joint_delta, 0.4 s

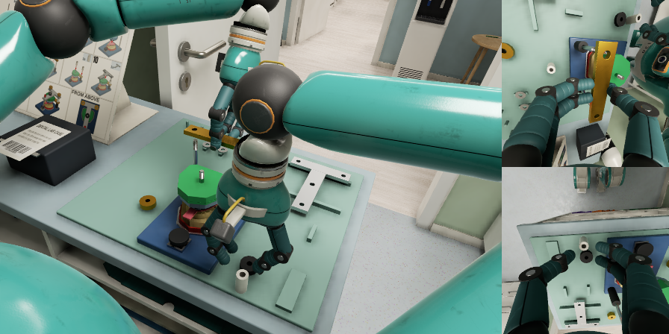R joints 144 73 -84 136 122 -81 2, 319 -114 80, 0 4 -100, 1 100 4, 29, tips 0 -24 145, 12 23 146, -12 22 146. L joints 139 36 -84 61 -50 109 -119, 490 4 143, -34 0 -94, -94 0 34, 17, tips 0 38 147, 12 4 136, -12 4 136. Torso joints 372. Base. Camera 24 -224 467, 75 29 -60, 41 -91 8

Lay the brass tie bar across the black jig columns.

R500500500500500500500501t500500500i500500500m500500500 L495497500504496496502485t500479496i500510494m500510494 B500500500
